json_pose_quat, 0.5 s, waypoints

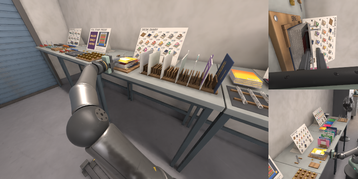R 697 155 62, 73 -69 1, -1 1 100, 12. Base. Head -9 34. Camera 20 137 256, 82 -12 -56, -15 -99 0
{"arm": {"position": [0.697, 0.155, 0.062], "rotation": [0.653, 0.645, 0.278, 0.281], "gripper": 0.012}, "base": [0.000, 0.000, 0.000], "head": [-0.151, 0.594]}

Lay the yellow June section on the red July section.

{"arm": {"position": [0.668, 0.157, 0.064], "rotation": [0.651, 0.648, 0.280, 0.279]}}
